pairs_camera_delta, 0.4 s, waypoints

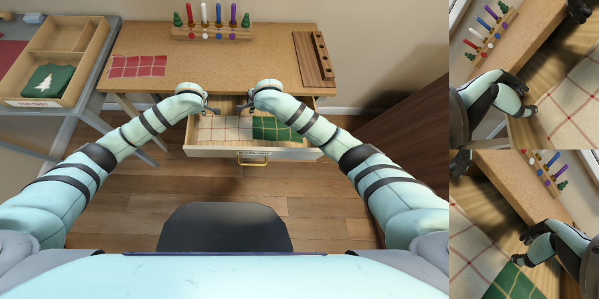R 104 -172 638, 0 37 93, -5 -93 37, 32, tips 13 17 105, 18 62 106, 3 62 105. L -80 -164 641, 0 37 93, -6 93 -37, 33, tips 13 -17 104, 18 -62 106, 3 -62 105. Base. Head 0 55. Camera 1258, 0 -37 -93

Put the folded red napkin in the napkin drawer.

R: position x=-1 y=-35 z=-64 rotation rx=-0.5 ry=+0.0 rz=+0.0 grip=+4 thumb thumb_x=+0 thumb_y=-2 thumb_z=+0 index index_x=+0 index_y=+2 index_z=+0 middle middle_x=+0 middle_y=+2 middle_z=+0 | L: position x=-1 y=-39 z=-67 rotation rx=-0.5 ry=-0.2 rz=-0.5 grip=+4 thumb thumb_x=+0 thumb_y=+2 thumb_z=+0 index index_x=+0 index_y=-2 index_z=+0 middle middle_x=+0 middle_y=-2 middle_z=+0 | base forward=+0 left=+0 turn_left=+0.0
